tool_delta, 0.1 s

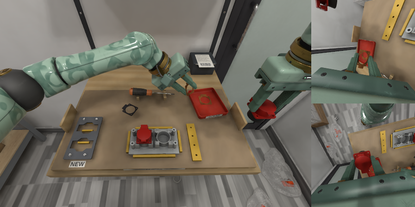R 263 265 216, 0 100 0, -100 0 -2, 44. L 111 334 348, 73 69 1, -69 73 0, 29. Base. Head 0 50. Camera 500, 0 77 64, 100 0 0

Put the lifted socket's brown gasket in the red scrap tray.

R500500500500500500490 L485492550492500500499 B500500500
